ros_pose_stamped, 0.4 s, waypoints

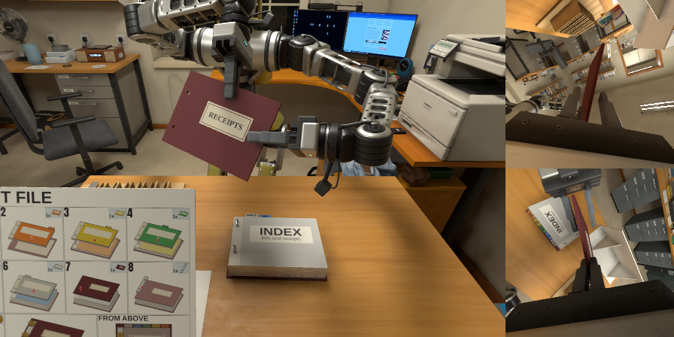R 485 149 1148, 58 13 -80, 81 -5 58, 5. L 537 222 1082, 1 -99 -10, 81 -5 59, 34. Base. Camera 995 362 1327, -80 -26 -55, -31 95 1
right_pose: {position: {x: 0.4853, y: 0.1488, z: 1.1480}, orientation: {x: 0.675, y: 0.667, z: 0.267, w: 0.168}}
right_gripper: {position: 0.0046}
left_pose: {position: {x: 0.5368, y: 0.2222, z: 1.0819}, orientation: {x: 0.660, y: 0.341, z: -0.299, w: 0.598}}
left_gripper: {position: 0.0345}
base: {forward: 0.0000, left: 0.0000, turn_left: 0.000}

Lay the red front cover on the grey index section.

right_pose: {position: {x: 0.4852, y: 0.1488, z: 1.1486}, orientation: {x: 0.677, y: 0.664, z: 0.270, w: 0.167}}
right_gripper: {position: 0.0005}
left_pose: {position: {x: 0.5374, y: 0.2101, z: 1.0805}, orientation: {x: 0.660, y: 0.342, z: -0.298, w: 0.599}}
left_gripper: {position: 0.0000}
base: {forward: -0.0003, left: 0.0000, turn_left: 0.000}
